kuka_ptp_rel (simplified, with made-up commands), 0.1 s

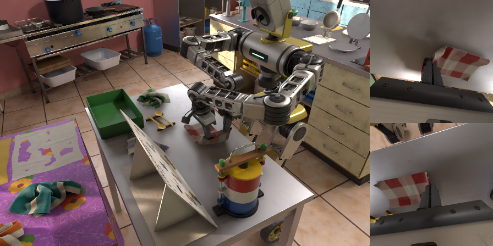R joints 96 -4 -102 98 88 -78 104, 330 99 83, 11 0 -99, 2 100 0, 3. L joints 84 28 -90 92 95 -93 -116, 417 91 84, -21 0 -98, -1 -100 0, 2. Torso joints 427. Base. Camera 904 879 757, -36 -75 -56, -89 46 -4

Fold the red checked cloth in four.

R: PTP_REL {A1 -0.10, A2 0.35, A3 0.28, A4 0.31, A5 -0.13, A6 -0.29, A7 -0.01}
R: GRIP(0.6)
L: PTP_REL {A1 0.08, A2 -0.23, A3 0.04, A4 -0.09, A5 0.08, A6 -0.08, A7 0.15}
L: GRIP(3.5)
